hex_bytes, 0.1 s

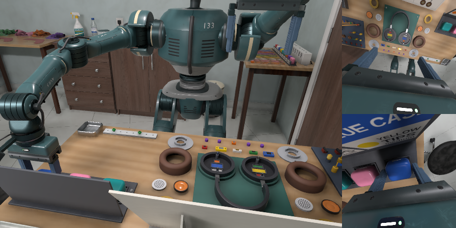R -335 436 460, 1 100 0, -99 0 17, 70. L 187 101 498, 0 100 0, -99 0 17, 110. Base. Camera 1268, 0 47 88, 100 -1 0

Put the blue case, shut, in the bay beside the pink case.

77D786762800800800000800800800800800800000800800800
